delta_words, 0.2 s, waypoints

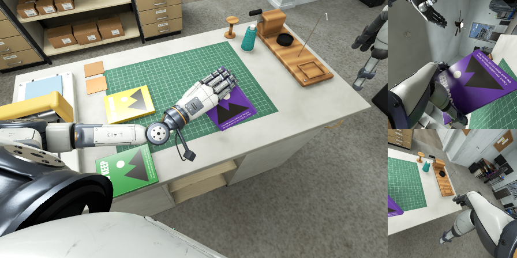R 310 245 288, 0 100 0, 42 0 91, 96, tips 15 -12 123, 21 106 124, 4 106 125, -13 107 122, -28 104 102. L 63 444 386, 37 45 81, -72 69 -6, 96, tips 16 27 115, 21 -119 116, 4 -118 118, -12 -118 115, -28 -110 98. Camera 592, 0 86 50, 100 0 0

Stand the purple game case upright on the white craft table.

R right 0 L right 3 up 8 near 1 tipaway 6 cw 6 tipleft 2t496486505i500517506m500510503r500511504l500500500
